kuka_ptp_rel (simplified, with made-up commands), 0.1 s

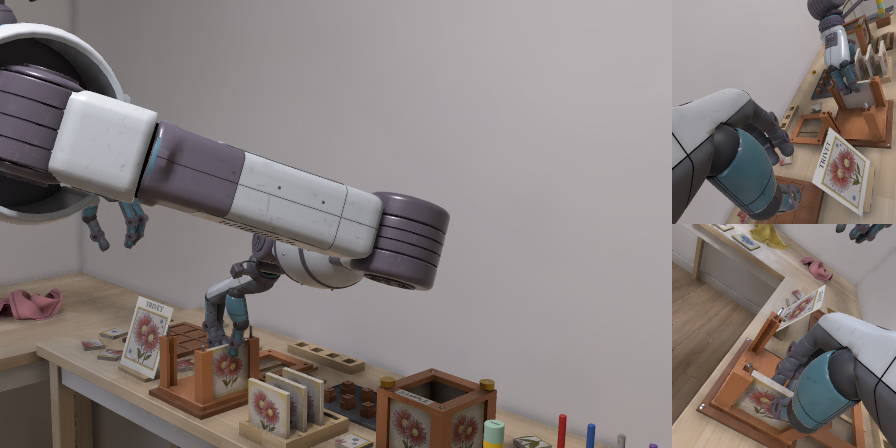R joints 78 29 -96 106 84 -45 -24, 492 127 116, -2 2 -100, -11 99 2, 10, tips 22 43 153, 34 73 155, 11 73 154. L joints 133 111 -129 121 104 -51 -40, 435 474 271, 13 -12 -98, -71 68 -17, 36, tips 22 -30 153, 34 -86 155, 9 -86 154. Torso joints 562. Base. Camera -369 -1225 652, 63 76 -18, 77 -64 2

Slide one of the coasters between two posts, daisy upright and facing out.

R: GRIP(18.9)
R: SET_index({index_x 0.0, index_y -1.1, index_z 0.2})
L: GRIP(36.4)
